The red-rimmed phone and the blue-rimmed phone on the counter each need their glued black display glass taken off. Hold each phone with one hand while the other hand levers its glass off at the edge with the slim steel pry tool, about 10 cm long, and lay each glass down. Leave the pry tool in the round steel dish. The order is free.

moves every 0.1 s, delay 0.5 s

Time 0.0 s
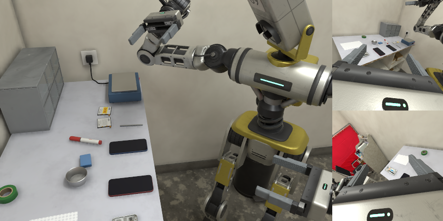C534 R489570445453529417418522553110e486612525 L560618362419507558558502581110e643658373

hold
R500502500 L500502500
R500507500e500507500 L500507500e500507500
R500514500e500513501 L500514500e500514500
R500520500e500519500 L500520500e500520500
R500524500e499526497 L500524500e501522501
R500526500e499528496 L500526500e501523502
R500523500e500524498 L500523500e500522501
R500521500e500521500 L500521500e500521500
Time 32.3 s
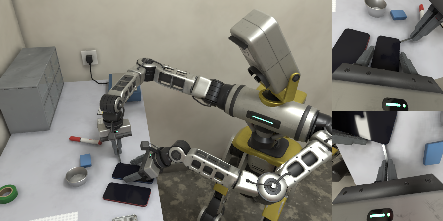C534 R457680446501600498405501468005e483626514 L470683424420558515518500598071e580664389

R497501489
R496501488497500500500e499493492
R496501487e500491492
R495501486e500492492
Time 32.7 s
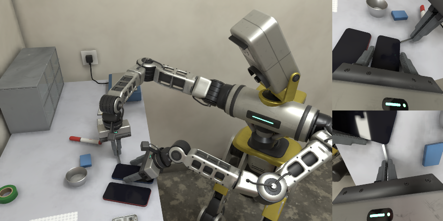C534 R457681445502600498405501468005e483626514 L470683424420558514518500598071e580664389

R495501484496502501500
R495502484
R497501488
hold
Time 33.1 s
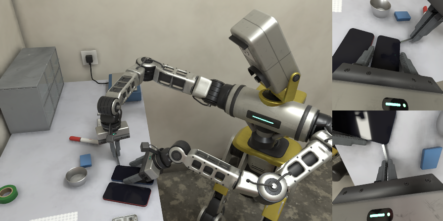C534 R456681443503600497406502466005e482623511 L470682422419558511514501599071e580664388

hold
R499500491
R499500493
R500500502
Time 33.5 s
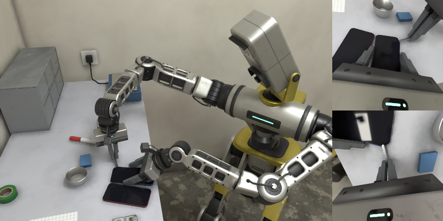C534 R455681440503600497406502467005e482622508 L470682421419558510513501599072e580664388

R502500513
R503500520
R503500520
R502500513
R501500505
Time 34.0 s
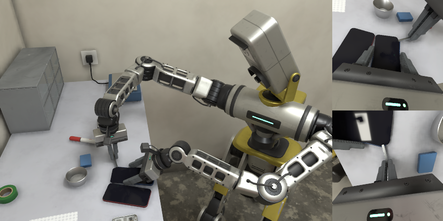C534 R455681441502600496406501467005e482622509 L470682421419558511514501599072e580664388

hold
L500501500
L500501500500500500519
R500500500
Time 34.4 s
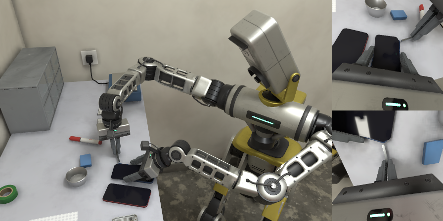C534 R456681448502600493405500468005e484627518 L470683425420558515519500598072e579664389

hold
hold
R499500501 L501501502
R495500501 L509500500
R490500501 L519500497
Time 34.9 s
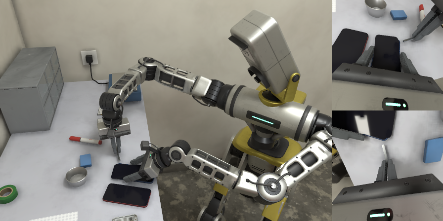C534 R456681448502600494405500468005e484627518 L470683424420558515519500598088e580664389

R488500500501500500500 L526499494
R487500499 L527499494
R488500497 L524499496
R490501494 L519499497500500500496
R494501490 L511499498
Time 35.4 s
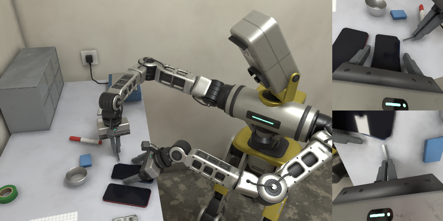C534 R455681449502600494405500468005e484626518 L472683424420558515519500598091e582666386

R496500488 L504500499500500500485
R497500488
R498500488 L500500500500500500520
R502500490
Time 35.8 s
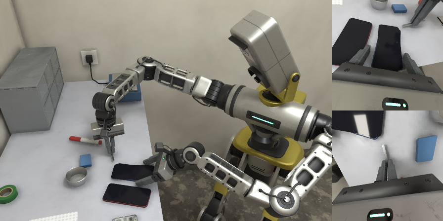C534 R450681448502600495405500468005e483624514 L483682422420558515519500598089e589669379

R506500492 L501500500500500500511
R509500494 L509499499
R511500496 L517499497500500500503
R512499498 L520499496
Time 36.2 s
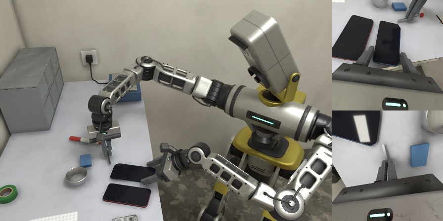C534 R448681442502600495405500468005e482622508 L485682422420558515519500598084e590669378

R511500499 L518500496
R511500498500500499500 L511500498
R511500498 L504500499
R511500498
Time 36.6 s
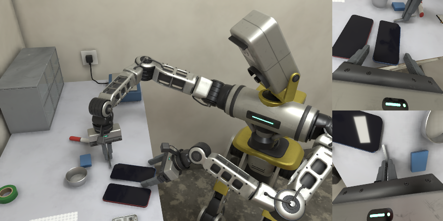C534 R451681440502600495405500468005e482621507 L488682421420557515519500598098e592670376

R511500498
hold
R502500500
hold
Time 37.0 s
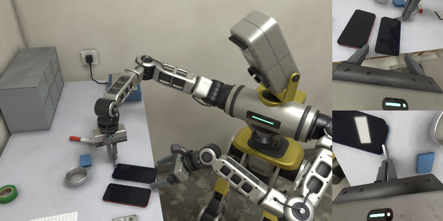C534 R456681439502600495405500468005e482621508 L494682420420557515519501598098e596671373

hold
L500500500500500500482
hold
hold
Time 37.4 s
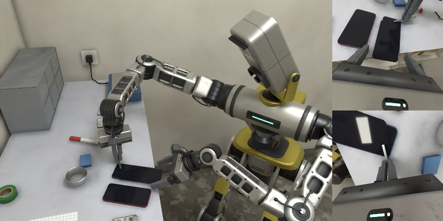C534 R459681438502600495405501468005e482621509 L494682420420558515519500598098e596671373

hold
L500500500500500500483
hold
hold
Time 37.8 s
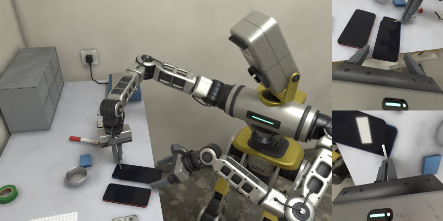C534 R459681438503600494405501468005e482621509 L494682420420558515519501598080e595671373

hold
hold
L500500500500501500490
hold
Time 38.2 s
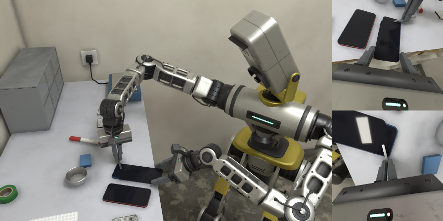C534 R459681438503600494405501468005e482621509 L494682420420558515519500598069e595671373

hold
R495490505e500502503
R490481511501500501500e501502506 L500499500
R488480519502500501500 L500491501
R488483527 L499482502
R486485538502500500500 L496481509
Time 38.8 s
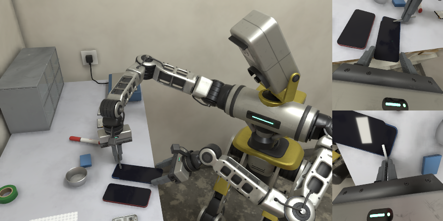C534 R459681438503600495405501468005e482621509 L494682420420558516520500598069e596671373

R485488547503500501500 L492486518500500499500
R485490551503500501500 L486493529
R485490552503500501500 L482498538500500499500
R485489552503500501500 L480500543e473486527
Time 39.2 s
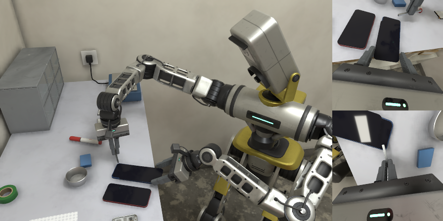C534 R455674444502600496405500468005e484622514 L494679420420558516520500598069e594669373

R486489549503500500500 L481500541e475481525
R489492537503501500500 L487503530500500500500e483485518
R493496524 L493507518e491491510
R495496516502500501500 L495508510e495493505
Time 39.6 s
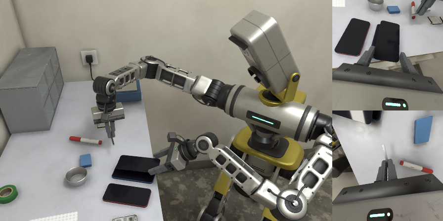C534 R449669464501600498405500468005e487631526 L489674429421559516520500598069e586666381

R496497510 L497512507e496496504
R498499504 L499515503500500499500e500503502
L500514500
L500509500
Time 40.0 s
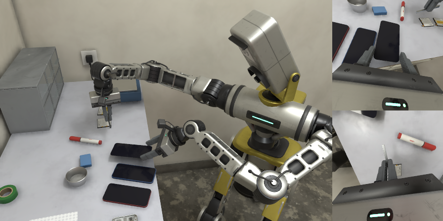C534 R444665482500600502405501469005e489638530 L483675444421559516520500598069e578659389

R500500500 L500505499
L500502499500500500510
hold
hold
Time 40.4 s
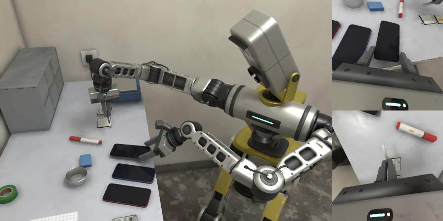C534 R443664486500600503405501468005e490639531 L482681447421560516520500598069e577660390

hold
hold
hold
R502500488 L503486499
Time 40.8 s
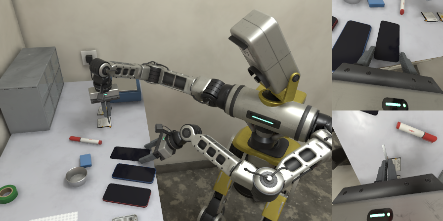C534 R443664486500600503405501468005e490639531 L482683447421560516520500598079e578661390

R505501475 L504473495500500500506
R507501463e492482486 L500469480
R507502456 L493472466500500501505
R508504450 L487479455
R509502450 L483487450500500501507
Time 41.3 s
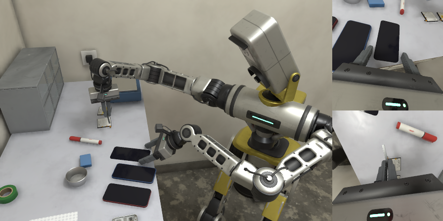C534 R443665484500600503405501468005e489638530 L482680447421560516520500598079e578660390

R508503451 L482491449
R508504451 L482494449
R508505452 L482500449500500501500
R508507452 L483506452
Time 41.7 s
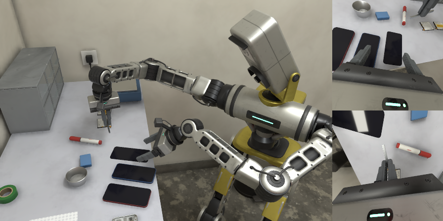C534 R446665466500600504405501468005e485629522 L480669434421559516520500598089e579654384

R507510453e499482460 L487511462
R507512456e501485461 L491513475
R505512467e501492470 L496509488
R503512478e501497480
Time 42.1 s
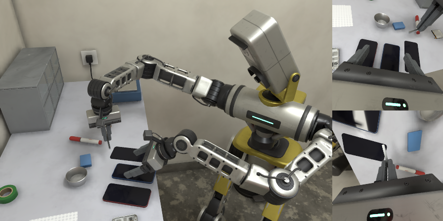C534 R450667445500600503405501468005e482619507 L472666412420558516520500598096e582651380

R501507489e501498490 L500500500
Re501498497 L500500500
R500499500
hold
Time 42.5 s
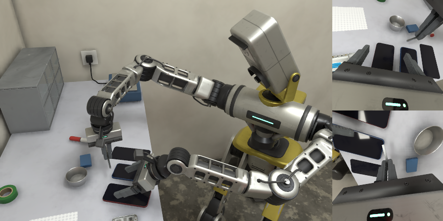C534 R452672427500600503405501468005e482614491 L467671400420558516520500598096e581652380

hold
hold
L495509502500500501494
L490518503501499501490
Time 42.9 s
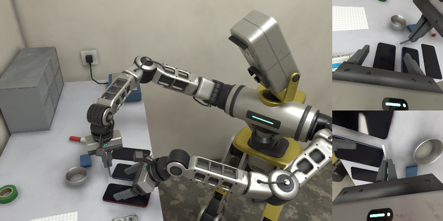C534 R453674424500600503405501468005e482613488 L467671400420558516520500598096e581652380

L490521503
L493518502
L496514501
L499512500
L500508500
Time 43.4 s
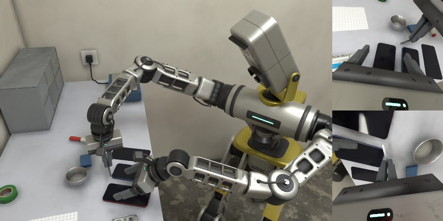C534 R453674424500600503405501468005e482613488 L466674401420557516520500598086e580654383

R500501500 L500505500
R501507496
R503513493499499500500 L500501500500500500465
R503511494
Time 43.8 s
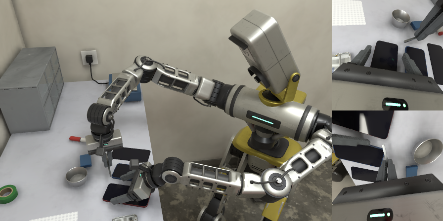C534 R453674424500600503405501468005e482613488 L463681401420557516519500598086e579656385

R501507497500499501500
R500505498
R500504497
R500504498
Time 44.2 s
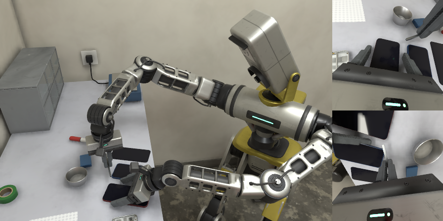C534 R453676423500600503405501468005e482614487 L463683401419557516519500598083e579657385

R500503498
R500502499
hold
hold
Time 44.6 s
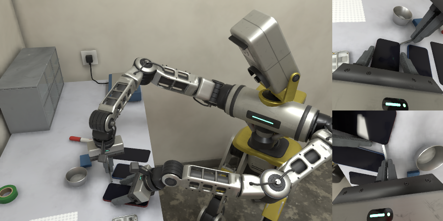C534 R454679422499600503406500467005e482614486 L463683401419557516519500598071e579657385

R501501503499500500500
R501501506
R501501508499500499500e501496508
R501501507e502494505
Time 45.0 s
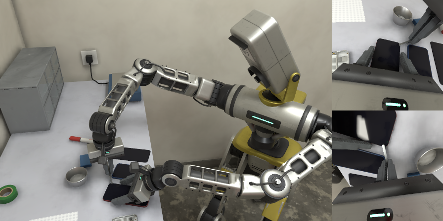C534 R454680421499600502406500467005e482615485 L463683401419557515519500598071e579657385

R500500501
R499500496499500500500
R498500493
R498501493499500499500
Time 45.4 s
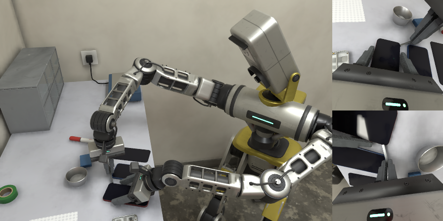C534 R454680423499600501406500467005e482614488 L463683401419557516519500598071e579657385

L500500500500500500500
hold
hold
R499500495498500500500
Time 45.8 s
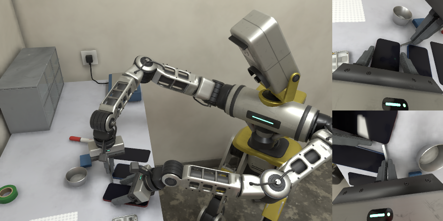C534 R454680422500600500406500467005e482613488 L463683401419557515519500598071e579657385

R498500492
R497500489
R497500488497501501500
R496501486
R496501485497501501500
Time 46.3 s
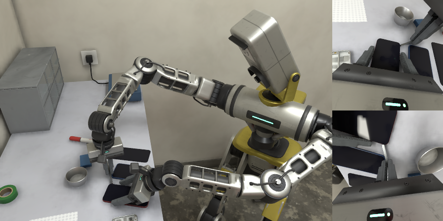C534 R454681421501600500406501467005e482614486 L463683400419557514517500598071e579657385

R495501484496501501500
R496501486
R497501487
R498500488496502501500
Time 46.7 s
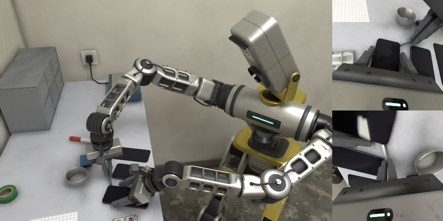C534 R453681419502600499406501466005e482614483 L463683399419557512515500599071e579657385

hold
R499500490
R499500492
R500500501
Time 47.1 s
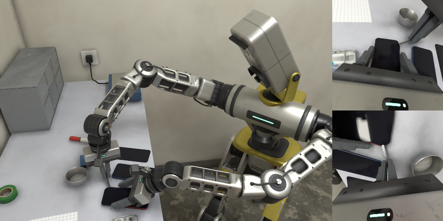C534 R452681417502600499406502465005e482615481 L463682397419557510513501599072e579657385

R502500511
R503500518
R503499519
R502500513
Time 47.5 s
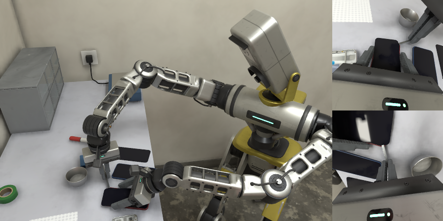C534 R451681416502600499406502466005e482615481 L463682397418557510513501599072e580657385

R501500505
hold
hold
L500500500500500500519
